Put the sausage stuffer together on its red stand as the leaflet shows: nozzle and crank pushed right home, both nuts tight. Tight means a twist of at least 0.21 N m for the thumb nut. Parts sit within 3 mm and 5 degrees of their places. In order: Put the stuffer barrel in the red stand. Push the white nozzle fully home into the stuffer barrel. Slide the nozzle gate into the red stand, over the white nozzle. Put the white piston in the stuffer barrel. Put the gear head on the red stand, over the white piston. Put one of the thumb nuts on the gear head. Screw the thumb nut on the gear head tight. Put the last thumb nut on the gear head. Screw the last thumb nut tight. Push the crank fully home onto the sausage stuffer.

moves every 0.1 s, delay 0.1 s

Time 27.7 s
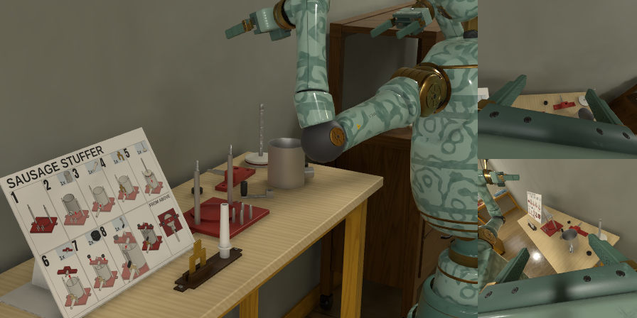C518 R609572778418538457458511590110e693610821 L508557685442537573577497563110e544602613

hold
L501504502498500498500
L502510506495500496500
L503519513490501493500
L505530520485501489500
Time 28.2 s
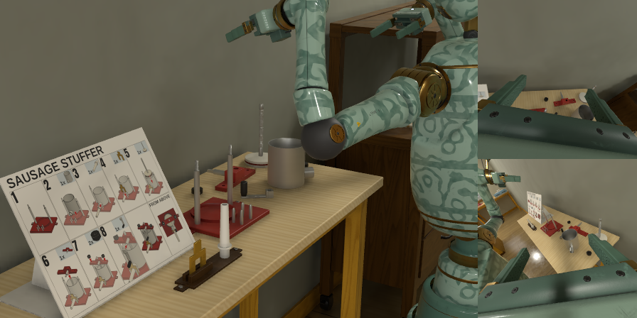C518 R609572778418538457458511590110e693610821 L508560687444543570577497563110e544601613

L508540526482501486500
R501499500 L511545530481501485460
L512547531482501486460
L513548531483501487460
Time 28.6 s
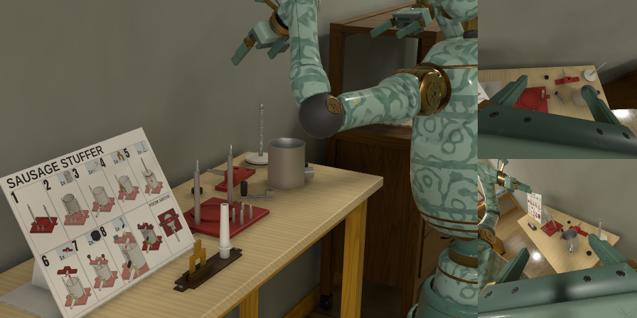C518 R609572778418538457458511590110e693610821 L511575697454568557578499563106e543589613

L514547531485501488465
L514545531487501489500
L514546532488501490500e488467528
L514545532490501491500e486473535
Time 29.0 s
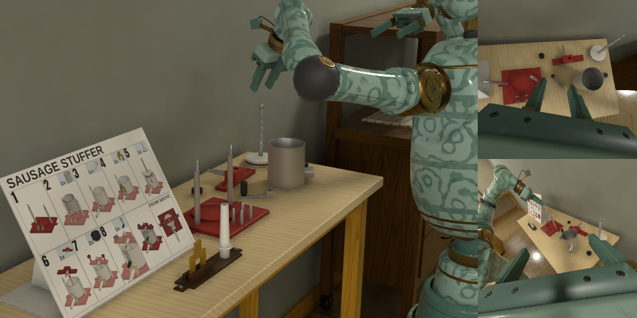C518 R609572778418538457458511590110e693610821 L518599712470588536578502562040e540571620

L513545532491501492500
L512544532492500493500
L512544532494500494500
L511543532495500494500
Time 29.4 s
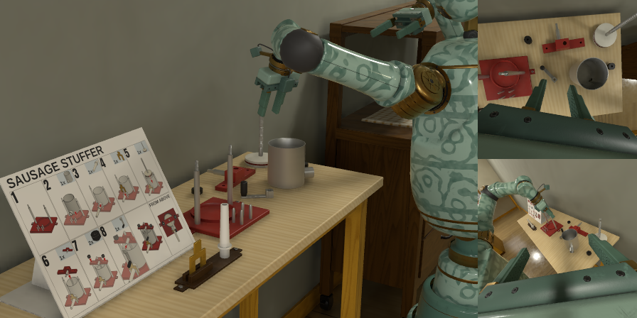C518 R609572778418538457458511590110e693610821 L524620726480595522579502562040e534560638

L509540530496500495500e487505543
L507533526498500496500
L505524520499500498500
L503515513500501499500
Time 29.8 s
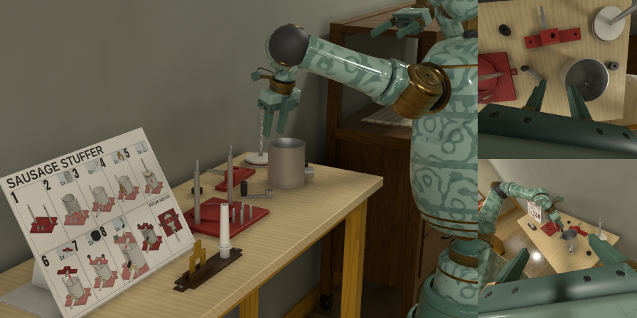C518 R609572778418538457458511590110e693610821 L529637737487598515579501562040e530561658

L502507507
hold
hold
hold
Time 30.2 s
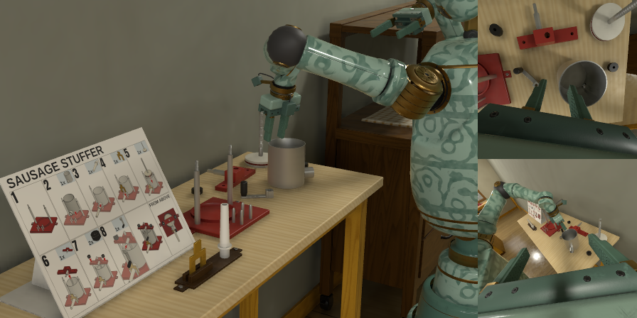C518 R609572778418538457458511590110e693610821 L529640740487598515579500561040e529562663

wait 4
L501503500
L502509502
L502518503
L500525504
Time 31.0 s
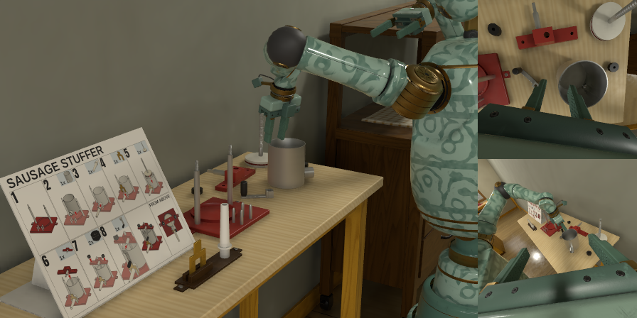C518 R609572778418538457458511590110e693610821 L530641740487598516579500561040e529563663

L498525504
L498522503
L498515502500500500500
L499508501
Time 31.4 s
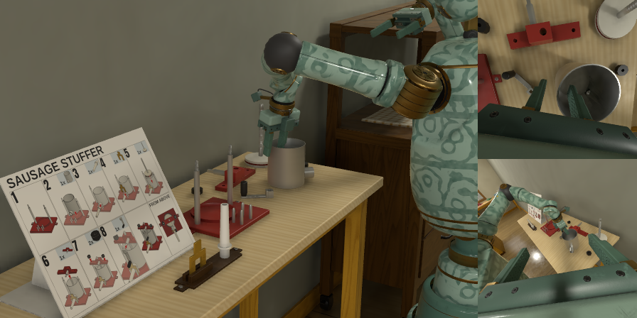C518 R609572778418538457458511590110e693610821 L529651742488598515579500561040e528567668

hold
hold
L501500500500500500460
hold
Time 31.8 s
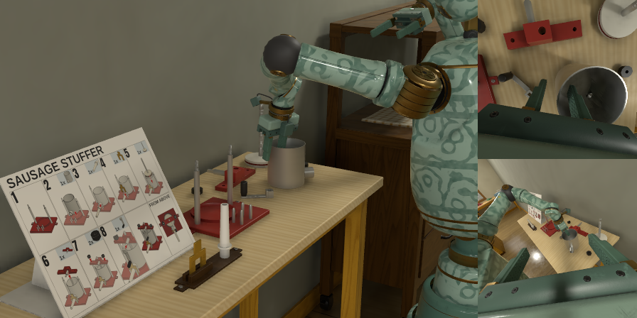C518 R609572778418538457458511590110e693610821 L529654742488598515579500561040e527568669

hold
hold
L500498499
L500495499
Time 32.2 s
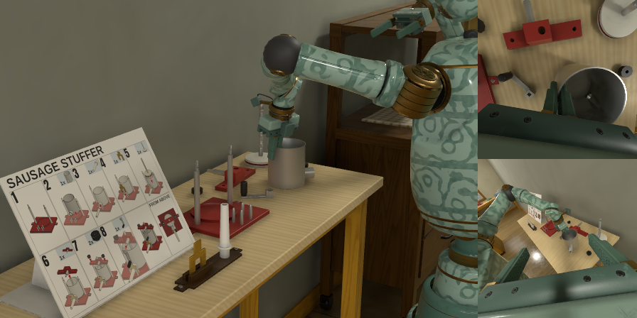C518 R609572778418538457458511590110e693610821 L529655743488598515579500561004e527568669

L500489500
L501480501e501495493
L501475500e502493491
L501476500
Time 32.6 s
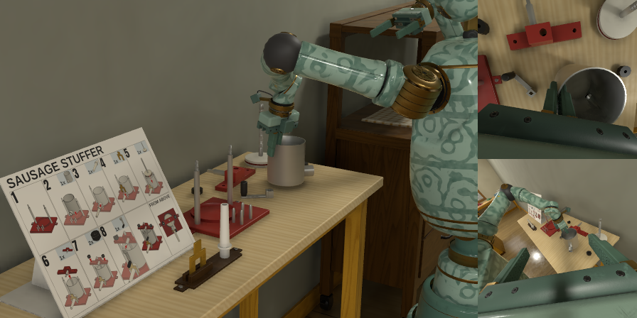C518 R609572778418538457458511590110e693610821 L529651743487598514579502561004e528567668

L501483500
L501490500
hold
hold
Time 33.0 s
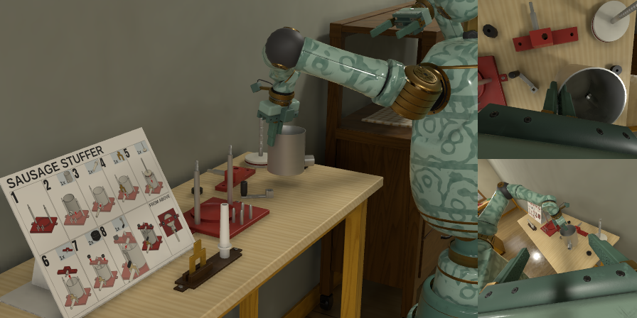C518 R609572778418538457458511590110e693610821 L529644742487598514579502561004e529563667

hold
hold
L501497500502500498500
L502497500
hold
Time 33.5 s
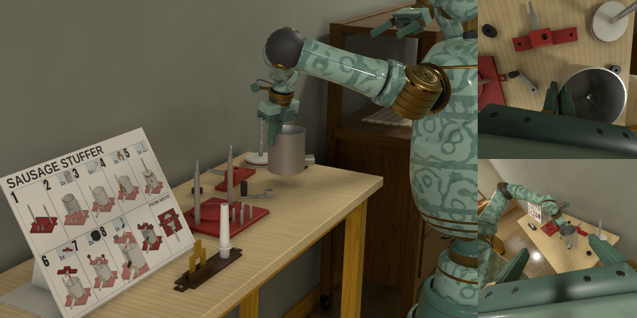C518 R609572778418538457458511590110e693610821 L529644743488598515579500561004e528564666

hold
hold
L497496497500502498500
L493495493499505497500
L487493485499508497500
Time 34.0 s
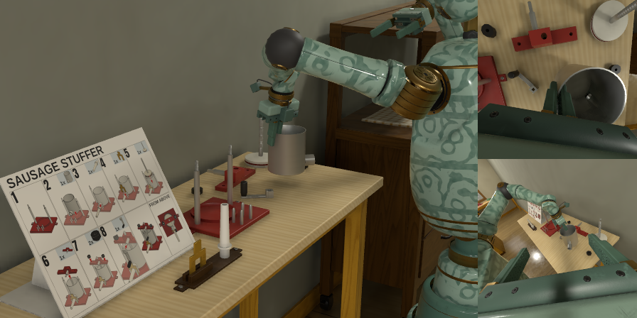C518 R609572778418538457458511590110e693610821 L528644742489598515580500560004e528564666

L482490477498511496500
L480488465498513495500
L479487456498514495500e504505460
L481487450498514495500e506508457
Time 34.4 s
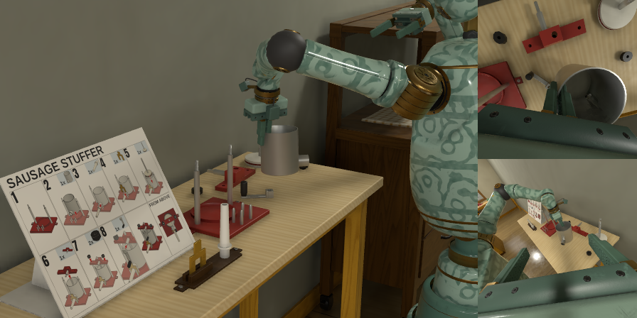C518 R609572778418538457458511590110e693610821 L520641732496599511589498546004e529564657

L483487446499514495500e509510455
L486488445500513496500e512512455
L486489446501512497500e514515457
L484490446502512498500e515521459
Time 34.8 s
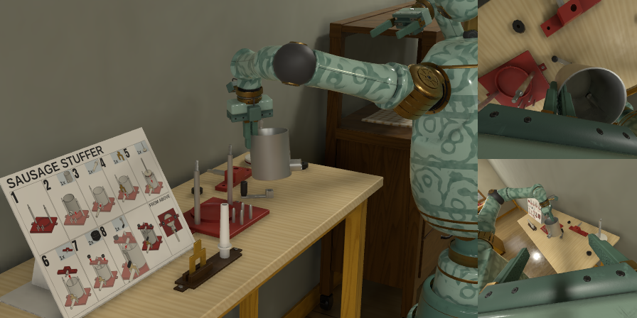C518 R609572778418538457458511590110e693610821 L511636710504600509597493525004e532568637

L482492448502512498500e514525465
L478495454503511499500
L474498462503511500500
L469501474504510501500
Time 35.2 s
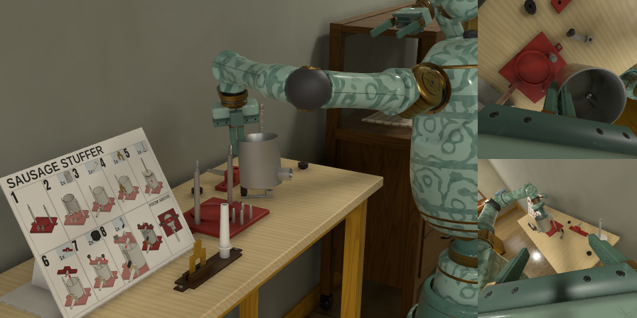C518 R609572778418538457458511590110e693610821 L501633688508599511599491506004e537578622

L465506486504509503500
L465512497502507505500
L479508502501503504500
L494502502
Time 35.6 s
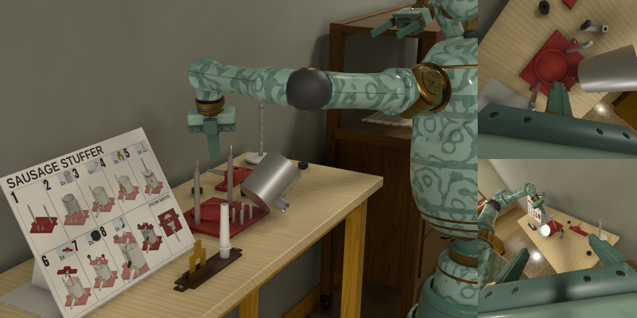C518 R609572778418538457458511590110e693610821 L487635682507599516599495491000e536577624

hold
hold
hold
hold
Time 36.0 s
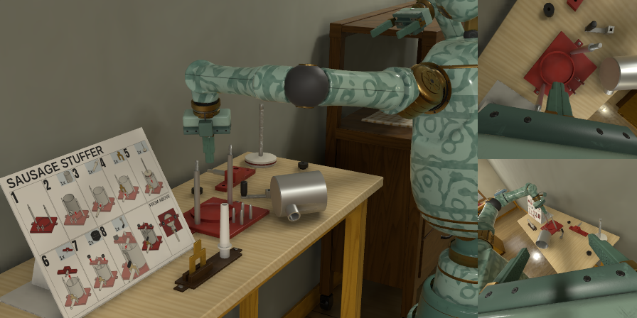C518 R609572778418538457458511590110e693610821 L485636683505599516600496491000e536576625

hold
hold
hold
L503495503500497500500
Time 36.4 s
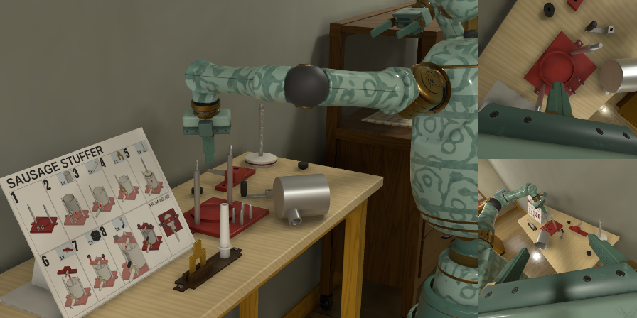C518 R609572778418538457458511590110e693610821 L485636683505599516600496491000e536576625

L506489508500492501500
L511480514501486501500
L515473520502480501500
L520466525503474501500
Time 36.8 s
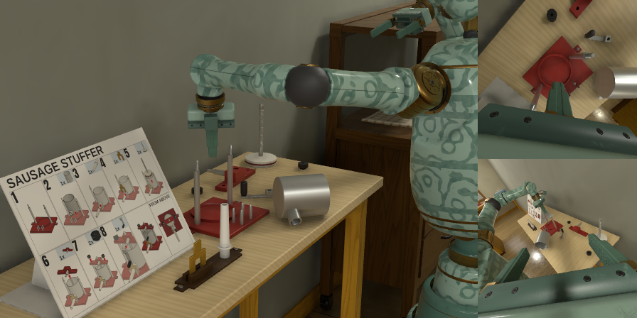C518 R609572778418538457458511590110e693610821 L488631686502599517600497503000e537576624

L524463528505471499540
L525463531507470498500
L525464532508470496500
L523470529508474495500
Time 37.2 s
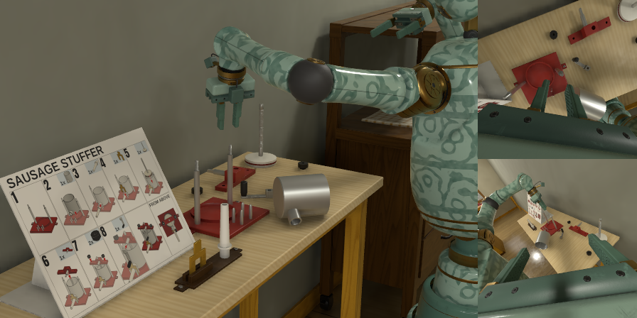C518 R609572778418538457458511590110e693610821 L498616698494597523590496544040e538572623

L519476526508478495500
L513483519507485496500e498496505
L508490511505492497500
L503496505502496498500
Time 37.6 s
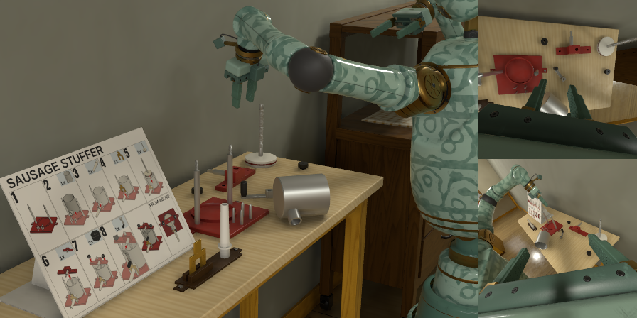C518 R609572778418538457458511590110e693610821 L506606708491595530572485568040e538568625

hold
hold
hold
hold
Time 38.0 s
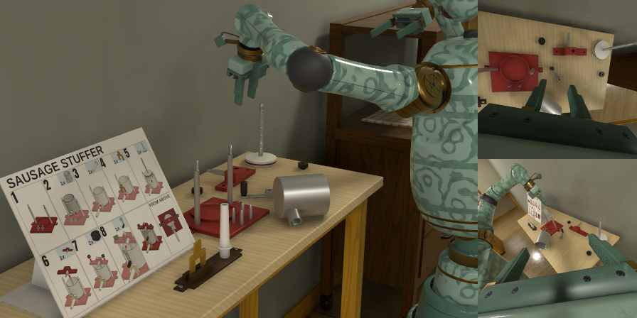C518 R609572778418538457458511590110e693610821 L508605710491594532568482571040e537567626

hold
hold
L500499499
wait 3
B500501500
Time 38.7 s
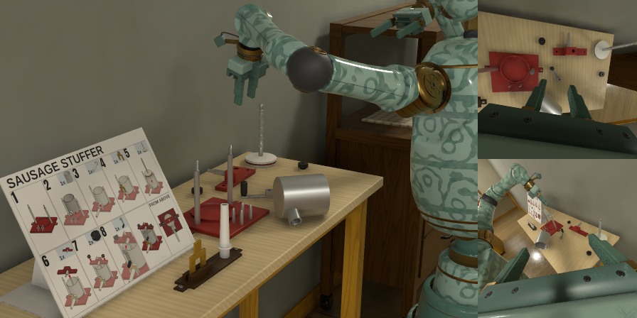C518 R609572778418538457458511590110e693610821 L507605710491594532568482571040e537568626

B499504501
B498509503
B498515505
B497520506
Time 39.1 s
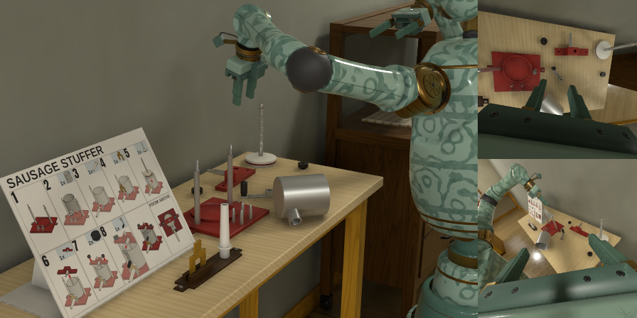C518 R608572777418538457457511590110e691610819 L506604708491594532567482572040e537568624

B496524507
B496528509
B495532510
B494535511
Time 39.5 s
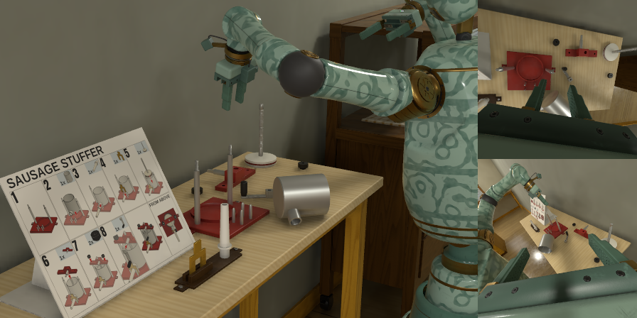C518 R599572767419538455455511589110e682610812 L500604697491594532566482573040e532568613

B493539512
B493543513
B493545513
B492548515
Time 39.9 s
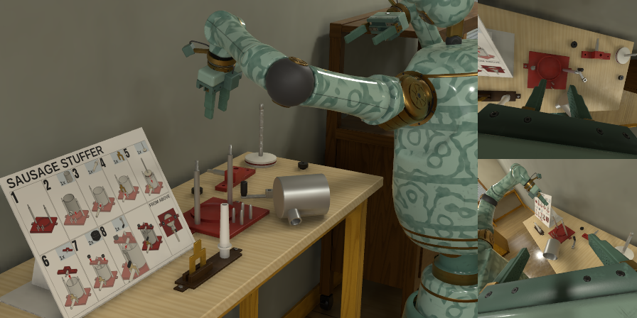C518 R584572749421538451452511587110e667610799 L487604674489594531563482576040e524568595

B492549515
B491551516
B491552516
B491552516
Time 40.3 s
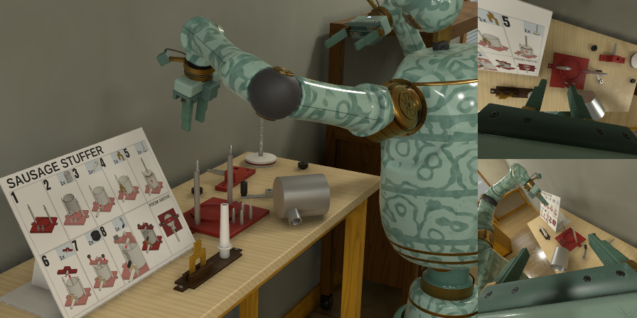C518 R570572730423538448448511585110e649610782 L476605652488594531559482578040e516568571

B491552516
B491552516
B492551515
B492549515
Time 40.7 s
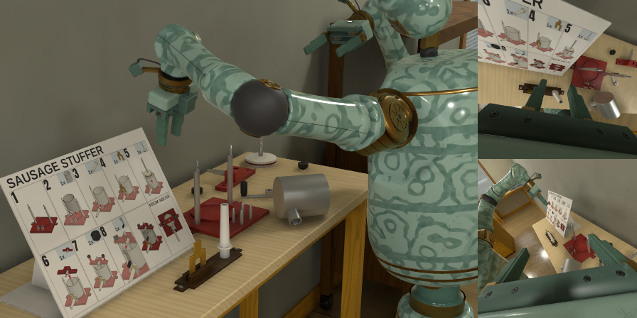C518 R552572704426538444444511582110e630610762 L463605620486594530555482582040e508568545

B492548515
B492546514
B493543513
B494539512
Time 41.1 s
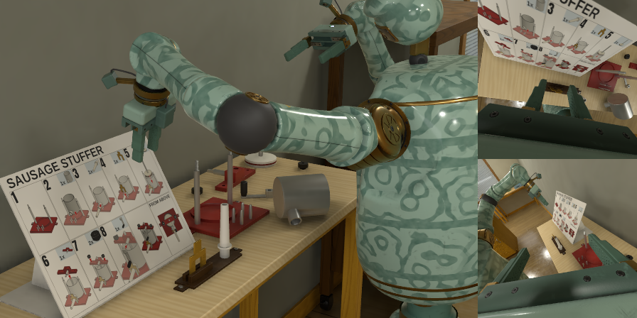C518 R539572682429538441440511579110e614610744 L454605595485594530551482584040e501568521

B494536511
B494533510
B495529509
B496524508
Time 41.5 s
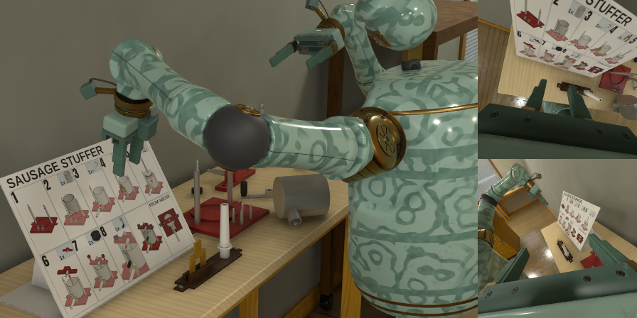C518 R530572666431538439437511577110e602610729 L448605575484594529549482586040e497568503

B497520506
B498515504
B499510503
B499506502
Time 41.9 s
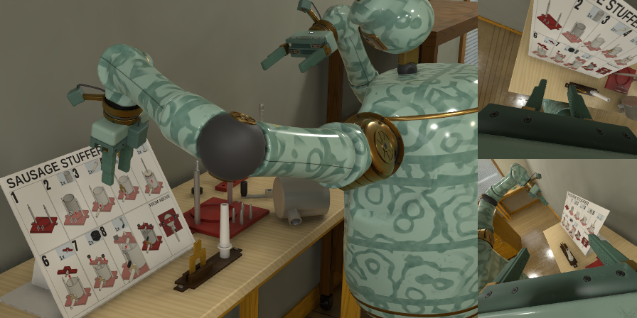C518 R525572657432538437436511576110e596610721 L444605566484594529547482586040e495568492

hold
hold
hold
hold
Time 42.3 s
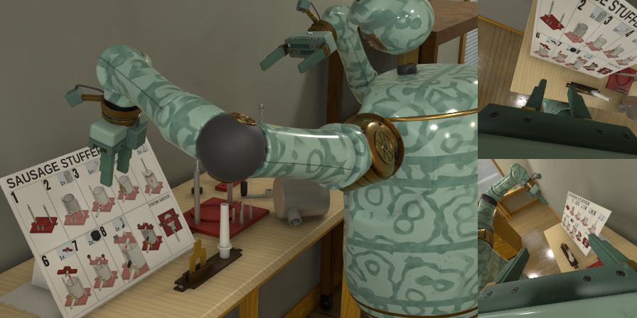C518 R525572656432538437436511576110e595610719 L444604565483594529547482586040e495568491

hold
R502505503497501498500
R505512508494503496500
R510521515490506493500
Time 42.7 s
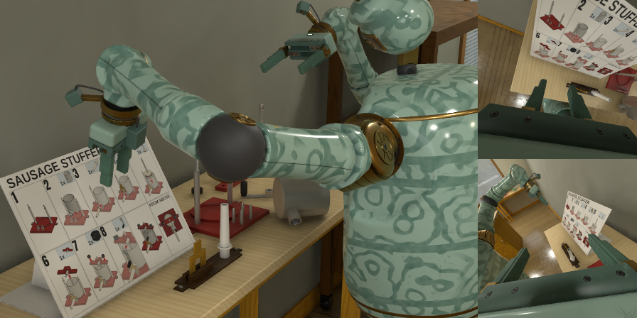C518 R525574657432537437437515576110e596611719 L444605564484594529547482586040e495568491

R515529520486509490500
R521535524483510488500
R525538527481510488460e557537482
R527539528481511488460e557538474
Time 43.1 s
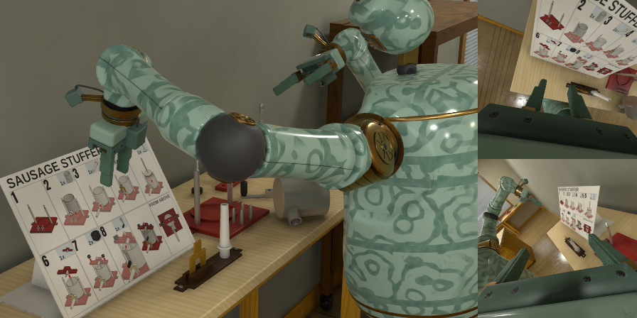C518 R531585665429533438449537578110e613623717 L444605565484594529547482586040e495568491

R527538527482511489460e554535467
R528538526482511490470e549532460
R529539527482511491500e545529454
R529540527481512491500e541526450
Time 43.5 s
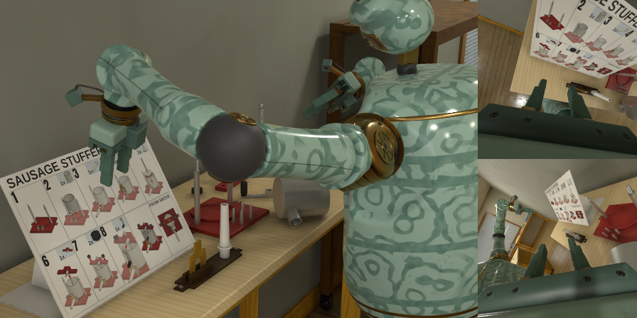C518 R545604679423525442472568568040e636639701 L444605564484594529547482586040e495568491

R527541525480512492500
R525544523478513492500
R523546521477514493500
R519548518475514495500
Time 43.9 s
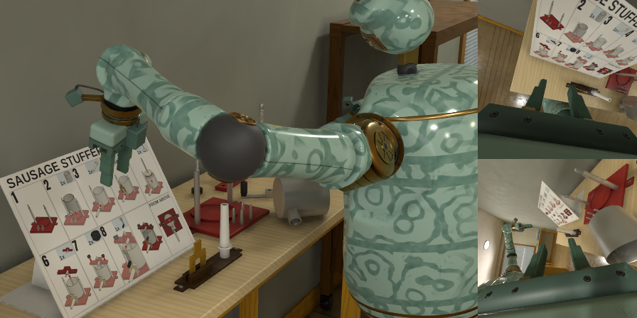C518 R556621688416518449489587549040e652648678 L444605565484594529547482586040e495568491

R513549514474514496500
R506543508477512497500
R500537504480511499500e493511465
R498526501486508500500e491509475
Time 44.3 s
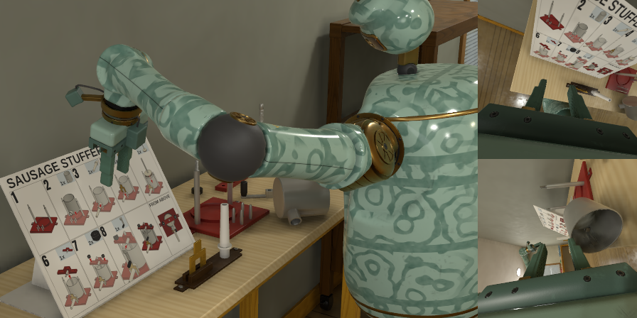C518 R562643694407503465499599511040e656653657 L444604565483594529547482586040e495568491

R497516500492504499500e494505486
R498507499496502499500e497502495
hold
hold
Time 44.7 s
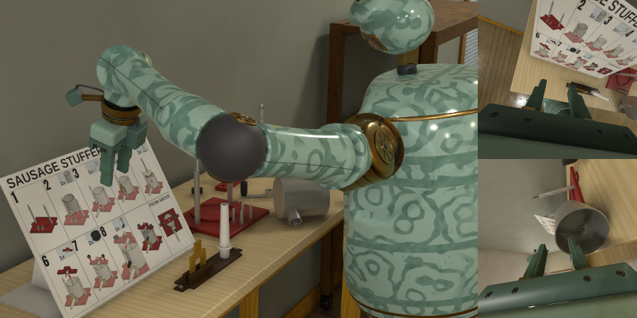C518 R561649694405499470500600499040e653656650 L444604565483594529547482586040e495568491

hold
hold
hold
R496499499
R490498498500499500500
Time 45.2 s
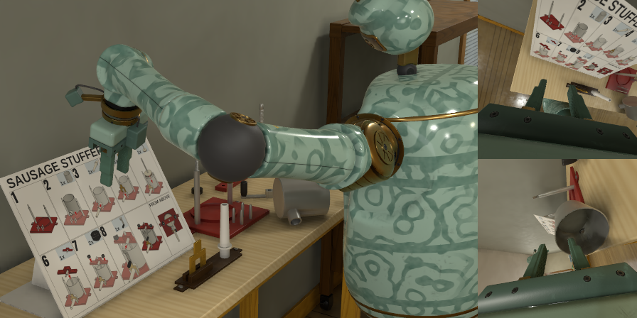C518 R561649694404500470500600499040e653656649 L444604565483594529547482586040e495568491

R483498495
R477498493500499500500
R477498492
R480500493
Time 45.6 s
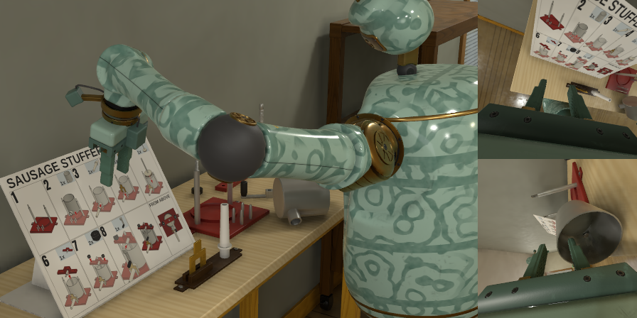C518 R552648692405499469500600499040e649658651 L444605564483594529547482586040e495568491

R486500495
R492499497
hold
hold
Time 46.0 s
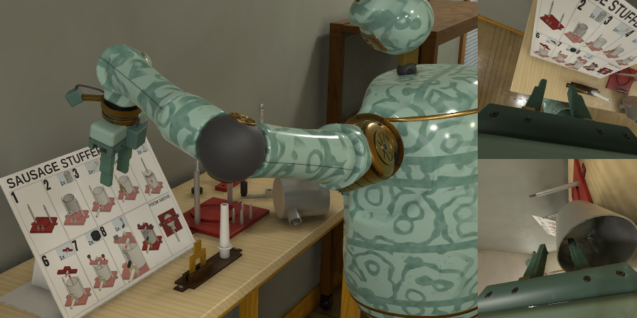C518 R547648690405499469500600499040e645660652 L444605565483594529547482586040e495568491

hold
R500500500500500500460
hold
hold
hold
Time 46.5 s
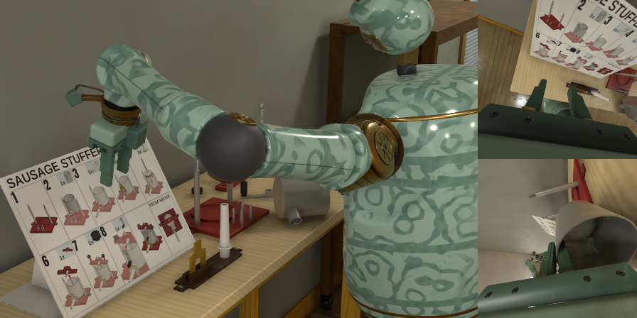C518 R546648690405499469500600499005e645660652 L444605565483594529547482586040e495568491

R501497500
R501494500
R500488499
R500481499500500502500
